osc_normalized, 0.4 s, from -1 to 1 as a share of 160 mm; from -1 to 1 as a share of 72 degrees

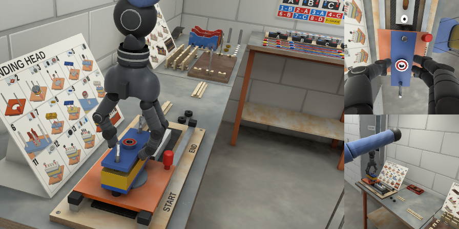R 661 40 144, 0 1 -100, -100 8 0, 50, tips 0 -37 176, 15 36 178, -15 36 178. Base. Camera 494 626 521, 13 -89 -44, -98 -19 10

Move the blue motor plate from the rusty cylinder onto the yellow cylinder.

[-0.002, 0.000, -0.076, 0.000, 0.000, 0.000, 0.53, 0.000, 0.000, 0.000, 0.000, 0.000, 0.000, 0.000, 0.000, 0.000, 0.000, 0.000, 0.000]
